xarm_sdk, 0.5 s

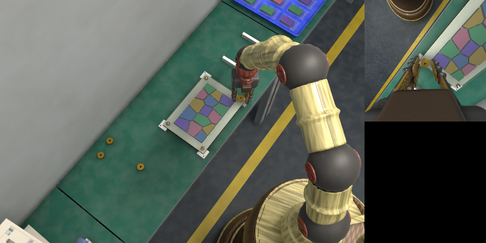R 381 -416 49, -1 1 -100, 89 45 0, 33. Base. Camera 261 308 1520, 18 -34 -92, -92 -40 -3
arm.set_servo_cartesian([380.9, -415.6, 49.2, -179.9, -0.6, 117.0])
arm.set_gripper_position(212)
base.move(0.0, 0.0, 0.0)

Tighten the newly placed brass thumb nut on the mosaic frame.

arm.set_servo_cartesian([381.1, -416.2, 48.9, -180.0, -0.3, 100.9])
arm.set_gripper_position(135)
base.move(-0.1, 0.1, 0.0)
